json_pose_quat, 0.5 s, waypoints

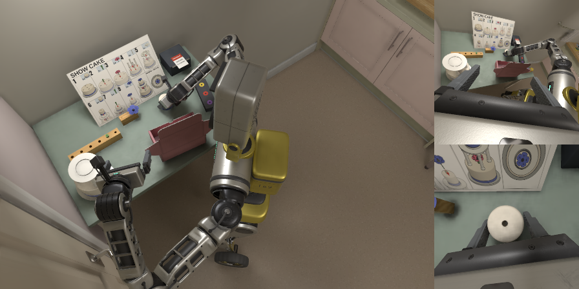R 413 -376 28, 45 -28 -85, -52 -86 0, 70. L 346 139 496, 17 -80 -57, -92 -33 19, 110. Base. Camera 51 487 1360, 6 -45 -89, -99 -15 2
{"right": {"position": [0.413, -0.376, 0.028], "rotation": [0.076, 0.926, -0.257, 0.266], "gripper": 0.070}, "left": {"position": [0.346, 0.139, 0.496], "rotation": [0.331, 0.750, -0.473, 0.324], "gripper": 0.110}, "base": [0.000, 0.000, 0.000]}

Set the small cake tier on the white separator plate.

{"right": {"gripper": 0.064}}
